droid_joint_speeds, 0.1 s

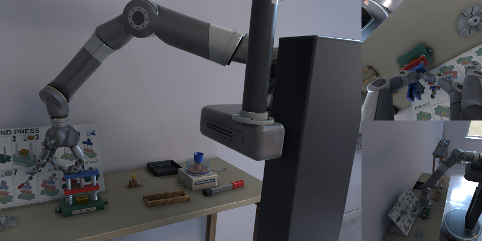R joints -56 65 -7 69 -13 57 -19, 493 505 151, 4 -9 -99, 57 82 -5, 6, tips 0 -17 158, 30 114 166, 0 12 160, -30 117 164. Torso joints 979. Base. Camera -539 572 558, 88 -44 -20, -43 -90 5

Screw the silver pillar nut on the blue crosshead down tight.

[-0.20, 0.04, -0.37, 0.01, 0.44, 0.00, 1.50, 1.00, 0.000, 0.015, -0.011, 0.000, -0.009, 0.005, 0.000, 0.000, 0.000, 0.000, -0.024, 0.013, 0.000, 0.000, 0.000, 0.00]
